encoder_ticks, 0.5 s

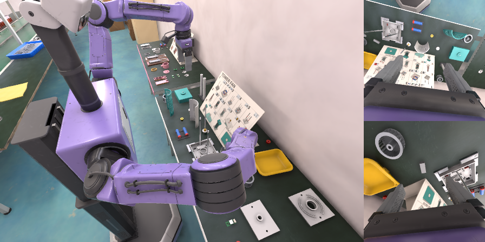R joints 120 34 38 99 115 43 138, 539 -145 121, 13 32 -94, -93 37 0, 94. L joints 170 25 22 98 3 -99 54, 457 236 421, 0 0 -100, 0 100 0, 94. Torso joints 726. Base. Camera 202 -530 812, 19 70 -69, 94 -33 -7
3419,2437,2475,3178,3358,2540,3613,94,3978,2336,2303,3167,2079,925,2666,94,726,0,0,2048

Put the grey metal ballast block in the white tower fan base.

3345,2417,2467,3149,3346,2476,3630,94,3978,2336,2303,3168,2079,925,2666,94,726,0,0,2048
